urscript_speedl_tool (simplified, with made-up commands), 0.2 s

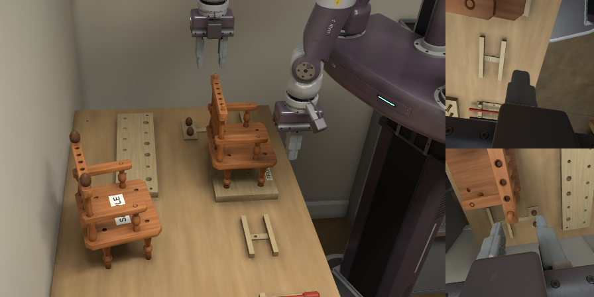R 7 616 1136, 1 100 -1, -99 1 -14, 41. L 196 727 941, 0 100 -1, 99 0 13, 0. Base. Camera 925, 4 61 79, 100 -6 0

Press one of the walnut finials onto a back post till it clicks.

right: speedl(in_tool([-0.224, 0.041, 0.045, 0.00, 0.00, 0.00]), a=5)
right: rq_move(142)
left: speedl(in_tool([0.175, 0.011, 0.008, 0.00, 0.00, 0.00]), a=5)
left: rq_move(255)
set_base([0.000, 0.000, 0.00])
